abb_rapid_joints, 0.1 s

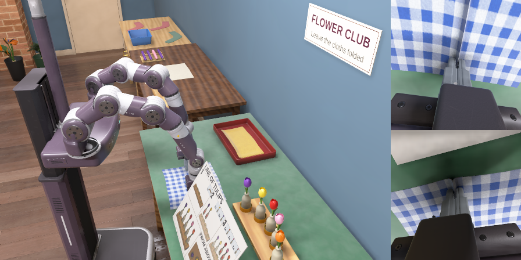R joints -1 54 40 59 0 26 80, 497 -181 13, 0 0 -100, -98 -18 0, 4. L joints -21 60 22 79 0 18 -60, 453 40 14, 0 0 -100, -98 -18 0, 3. Torso joints 793. Base. Camera 490 -1299 1074, 0 85 -53, 100 -2 -3
T_ROB_R: MoveAbsJ [-1.0,53.9,40.3,59.1,0.4,26.5,80.5], vmax, fine, tool0;
T_ROB_R: g_MoveTo 3.6;
T_ROB_L: MoveAbsJ [-20.6,60.5,21.6,79.3,0.4,18.5,-59.7], vmax, fine, tool0;
T_ROB_L: g_MoveTo 3.3;
Set_torso [793.2];
Set_base [0.0,0.0,0.0];

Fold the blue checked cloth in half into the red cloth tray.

T_ROB_R: MoveAbsJ [-0.8,52.0,40.7,60.5,0.0,26.6,80.6], vmax, fine, tool0;
T_ROB_R: g_MoveTo 5.9;
T_ROB_L: MoveAbsJ [-20.4,58.7,21.8,80.8,-0.2,18.8,-59.3], vmax, fine, tool0;
T_ROB_L: g_MoveTo 5.8;
Set_base [0.0,0.1,0.0];
